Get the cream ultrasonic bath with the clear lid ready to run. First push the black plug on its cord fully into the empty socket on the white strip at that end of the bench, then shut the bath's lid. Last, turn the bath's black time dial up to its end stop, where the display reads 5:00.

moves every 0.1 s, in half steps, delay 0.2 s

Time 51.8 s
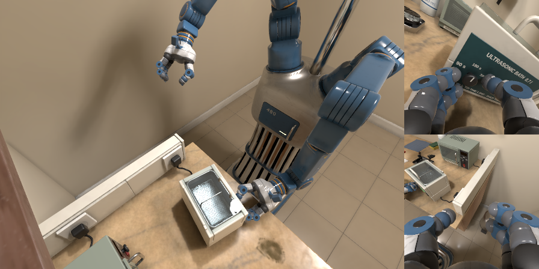C551 R473600399471560425407499536045t500465616i515533617m485533617e542512445 L531662310409515461460441570027t500526616i515476618m484476617e582577338

Lt500495500i500506500m500505500
Lt500495500i500506500m500505500
Lt500495500i500501499m500505500
Lm500506500
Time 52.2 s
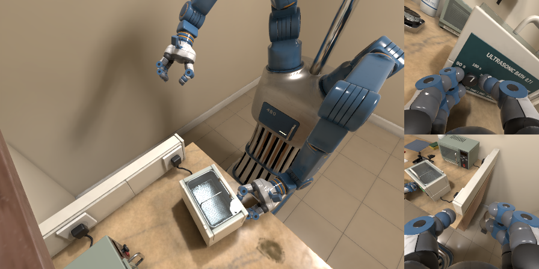C551 R473600399471560425407499536045t500465616i515533617m485533617e542512445 L531662310409515460459441570016t500520616i515481618m484481618e582577338

Lt500498499i500504498m500502499
Lt500495497i500508497m500504498
Li499509497m500503497
Li499507497m500501498
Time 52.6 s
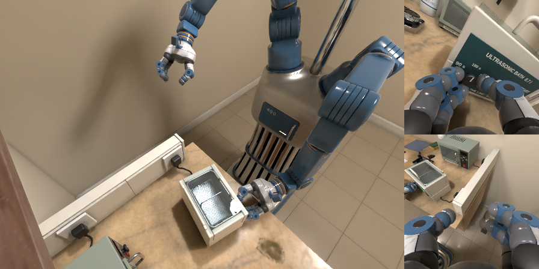C551 R473600399471560425407499536045t500465616i515533617m485533617e542512445 L531662310409515461460441570012t500518616i516481618m484485617e582577338

Lm500501499
L500500500493500496500i499506498
L500500500481500489500
L500500500472500483500
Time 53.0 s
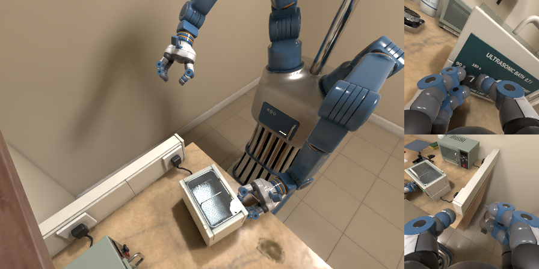C551 R473600399471560425407499536045t500465616i515533617m485533617e542512445 L531662310409515460459442570010t500517616i516483618m484487615e582577338

L499500502468500482500
L499500502468500482500e475496529
L499500502469500481500
L499500502469500481500t500495498i498507497m500501500
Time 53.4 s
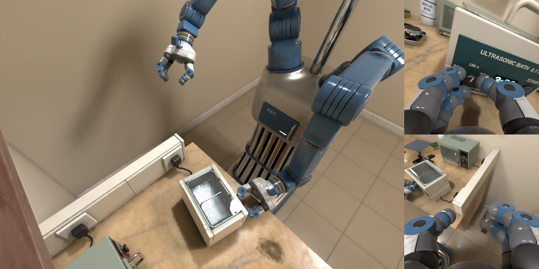C551 R473600399471560425407499536045t500465616i515533617m485533617e542512446 L531662310412518456453467582010t500517615i516483618m484487615e577576343

L499500502468500482500t500494497i497508496m500502499
L500502500469500484500t500494497
L500500500469500484500t500493496i497509495m500503498e476506530
L499500502468500482500t500492495i497510495
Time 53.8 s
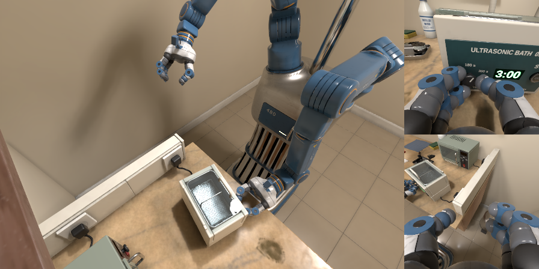C551 R473600399471560425407499536045t500465616i515533617m485533617e543512446 L531663311414519452450494587009t500517615i516483618m484488615e573576348

L499502502468500482500m501503499
L500502500469500484500t500492495i497511494
L500500500470500482500m501502499
L500500500469498481500t500493496
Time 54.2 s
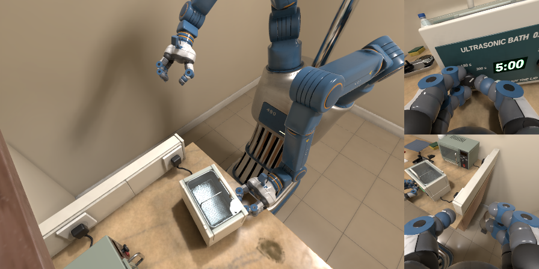C551 R473600399471560425407499536045t500465616i515533617m485533617e542512445 L531663311417518448452522585006t500515614i517484618m484490614e568577354

L500500500468498482500
L500500500469500484500e481516534
L500502500469500484500
L500502500468500482500
